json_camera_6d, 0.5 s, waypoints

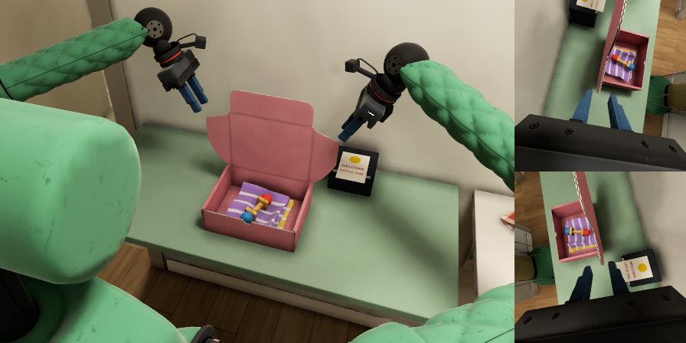R 205 -94 1066, -44 57 69, 32 -62 71, 30. L -144 -170 1152, 45 76 47, -31 63 -71, 30. Base. Camera 1689, 0 -75 -66
{"right": {"position": [0.205, -0.094, 1.066], "rotation": [-0.838, -0.537, -0.094, 0.319, -0.623, 0.715], "gripper": 0.030}, "left": {"position": [-0.144, -0.170, 1.152], "rotation": [0.836, -0.175, -0.519, -0.311, 0.628, -0.713], "gripper": 0.030}, "base": [0.000, 0.000, 0.000]}

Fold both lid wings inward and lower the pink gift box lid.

{"right": {"position": [0.184, -0.067, 1.101], "rotation": [-0.840, -0.533, -0.100, 0.311, -0.623, 0.718], "gripper": 0.030}, "left": {"position": [-0.121, -0.132, 1.177], "rotation": [0.841, -0.170, -0.514, -0.311, 0.625, -0.716], "gripper": 0.030}, "base": [0.000, 0.000, 0.000]}
